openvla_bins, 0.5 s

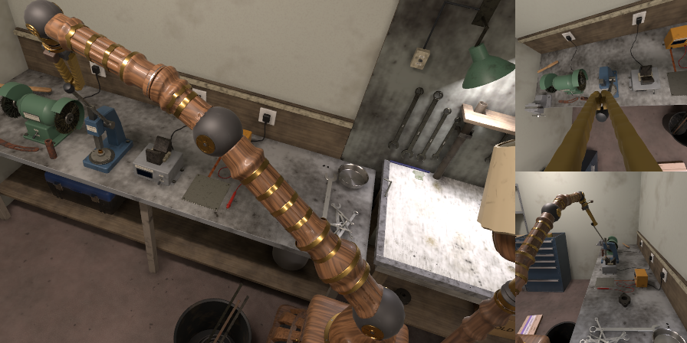R -627 -307 1286, -20 30 93, 93 37 9, 0. Camera 1227, 12 -71 -69

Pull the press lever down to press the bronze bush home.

110 193 124 122 147 121 0
